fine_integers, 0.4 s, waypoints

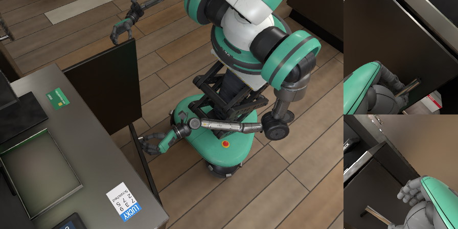R 322 -510 712, 43 88 -20, 90 -44 1, 50, tips 15 14 124, 21 79 125, 4 80 125, -13 79 122, -28 82 109. L 564 5 693, 62 -74 -26, -75 -66 6, 0, tips 15 -40 123, 21 -49 125, 8 -49 124, -12 -58 121, -27 -50 110. Camera 792 403 1654, -36 -38 -85, -78 62 5
32210,-51044,71159,-17134,-10742,-14083,5025,1485,1405,12390,2093,7894,12524,419,7967,12529,-1284,7929,12189,-2775,8155,10946,56424,473,69344,19586,-8347,14626,0,1508,-4018,12346,2058,-4886,12458,797,-4860,12445,-1229,-5826,12115,-2711,-5034,10968

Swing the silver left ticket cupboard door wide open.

32237,-51021,71177,-17142,-10752,-14069,5049,1493,1386,12391,2093,7896,12520,423,7974,12525,-1281,7949,12191,-2779,8172,10944,47254,6973,69073,18384,-9189,14068,0,2016,-7584,10293,1945,-3082,11455,524,-4000,11937,-1177,-5316,11894,-2702,-4910,10935
